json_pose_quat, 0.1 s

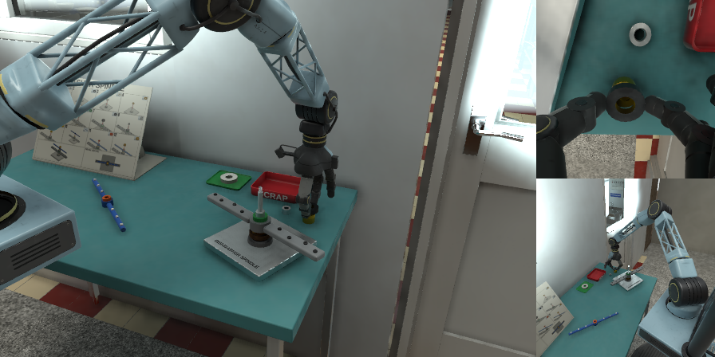R 748 -265 52, 0 0 -100, 98 21 0, 40, tips 0 -33 176, 30 96 176, 0 30 178, -30 94 176. Camera -197 -794 669, 73 52 -45, 58 -81 1
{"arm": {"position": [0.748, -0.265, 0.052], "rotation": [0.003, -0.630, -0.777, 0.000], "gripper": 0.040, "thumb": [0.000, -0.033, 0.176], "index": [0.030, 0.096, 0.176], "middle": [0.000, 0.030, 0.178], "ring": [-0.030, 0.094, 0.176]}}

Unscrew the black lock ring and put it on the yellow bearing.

{"arm": {"position": [0.748, -0.265, 0.044], "rotation": [0.001, -0.630, -0.777, 0.000], "gripper": 0.025, "thumb": [0.000, -0.020, 0.172], "index": [0.030, 0.095, 0.176], "middle": [0.000, 0.011, 0.171]}}
